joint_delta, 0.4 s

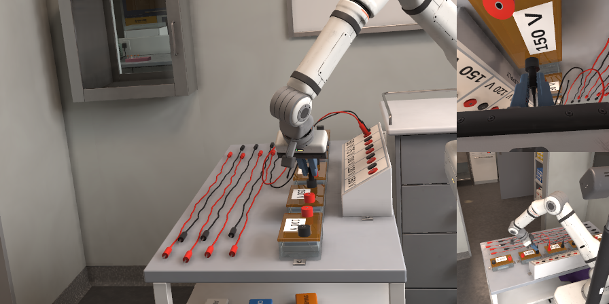R joints -35 40 98 -28 71 149, 500 191 92, -8 -59 -80, 99 -14 0, 11. Torso joints 519. Camera 351 1624 516, 22 -94 -25, -97 -21 -9

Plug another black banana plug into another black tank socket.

R502494508504489498515
